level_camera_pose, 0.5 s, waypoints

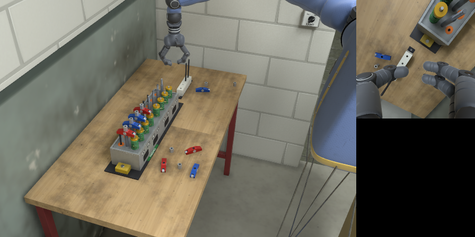R -16 954 1788, 0 100 -4, -98 -1 -19, 28, tips 0 -26 159, 15 25 160, -15 24 160. Base. Camera 1162, 0 60 80, 100 0 0
R496738697500600496402499481028t500500500i500500500m500500500 B500500500

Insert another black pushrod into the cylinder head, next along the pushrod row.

R511746724500600499402500481028
